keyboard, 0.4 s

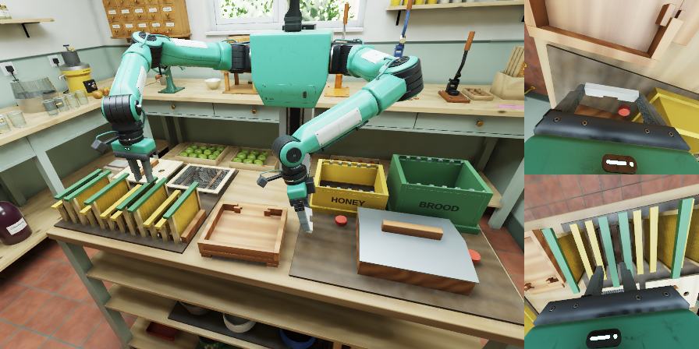R -369 404 662, 0 100 0, -96 0 28, 30. L 108 504 587, 25 96 -9, 15 5 99, 98. Camera 587, -2 52 85, 100 4 0

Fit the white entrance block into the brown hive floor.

L> a15 r13 w28 i2 q11 j10 x10
